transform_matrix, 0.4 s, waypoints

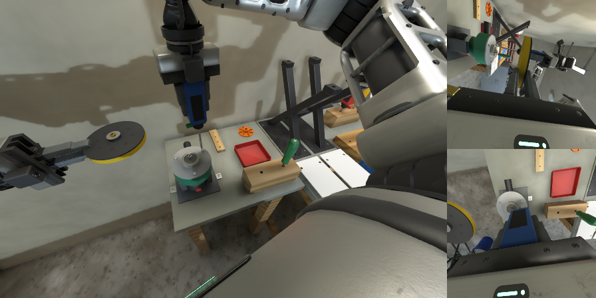R 411 -137 305, 0 0 -100, -8 -100 0, 42. L 446 108 260, -8 -100 0, 0 0 100, 13. Base. Head -30 48. Camera 109 -40 501, 58 -33 -74, -50 -87 0
right matrix: 0.997 -0.083 0.000 0.411 -0.083 -0.997 0.003 -0.137 0.000 -0.003 -1.000 0.305; gripper: 0.042
left matrix: 0.997 0.002 -0.080 0.446 -0.080 -0.003 -0.997 0.108 -0.003 1.000 -0.002 0.260; gripper: 0.013
base: 0.000 0.000 0.000
head: -0.522 0.836

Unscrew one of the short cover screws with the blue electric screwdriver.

right matrix: 0.997 -0.082 0.001 0.359 -0.082 -0.997 0.002 -0.090 0.000 -0.002 -1.000 0.308; gripper: 0.032
left matrix: 0.997 0.002 -0.079 0.445 -0.079 0.000 -0.997 0.109 -0.002 1.000 0.000 0.260; gripper: 0.000
